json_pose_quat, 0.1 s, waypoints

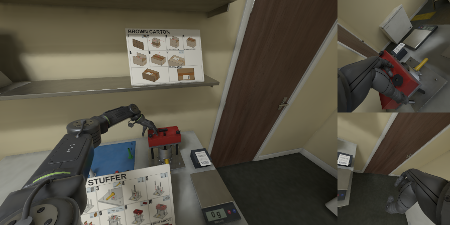R 493 -269 509, 0 0 -100, 100 0 0, 17, tips 14 19 90, 14 60 91, 5 37 63, -9 34 55, -18 33 50. L 570 441 262, 0 -1 -100, -55 84 0, 68, tips 15 6 105, 17 -87 105, 5 -62 102, -8 -33 56, -18 -33 50. Base. Head 30 31. Camera 131 45 786, 74 43 -52, 50 -87 0
{"right": {"position": [0.493, -0.269, 0.509], "rotation": [0.000, -0.706, -0.708, 0.000], "gripper": 0.017, "thumb": [0.014, 0.019, 0.090], "index": [0.014, 0.060, 0.091], "middle": [0.005, 0.037, 0.063], "ring": [-0.009, 0.034, 0.055], "little": [-0.018, 0.033, 0.050]}, "left": {"position": [0.570, 0.441, 0.262], "rotation": [0.001, 0.286, -0.958, 0.003], "gripper": 0.068, "thumb": [0.015, 0.006, 0.105], "index": [0.017, -0.087, 0.105], "middle": [0.005, -0.062, 0.102], "ring": [-0.008, -0.033, 0.056], "little": [-0.018, -0.033, 0.050]}, "base": [0.000, 0.000, 0.000], "head": [0.522, 0.548]}

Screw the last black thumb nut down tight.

{"right": {"rotation": [0.002, -0.705, -0.709, 0.001], "gripper": 0.016, "ring": [-0.009, 0.034, 0.056], "little": [-0.018, 0.033, 0.051]}, "left": {"position": [0.570, 0.440, 0.259], "rotation": [0.002, 0.286, -0.958, 0.002], "gripper": 0.081, "thumb": [0.013, 0.011, 0.104], "index": [0.020, -0.089, 0.104], "middle": [0.006, -0.093, 0.105]}, "head": [0.520, 0.549]}
